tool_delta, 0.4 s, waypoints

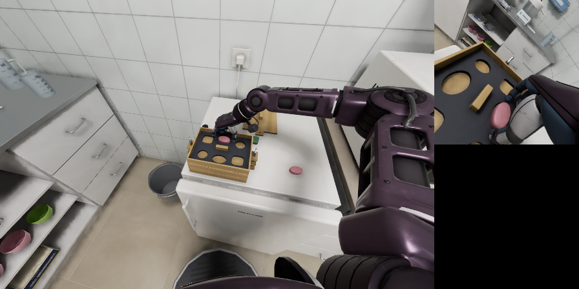R 24 430 391, 0 100 0, -97 0 22, 35, tips 13 6 104, 13 70 105, 6 37 53, -8 35 47, -18 35 43. Base. Camera 513, 0 77 64, 100 0 0

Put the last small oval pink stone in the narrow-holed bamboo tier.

R503473450500500498503t500498500i500504500m500499506r500499505l500498504 B500500500
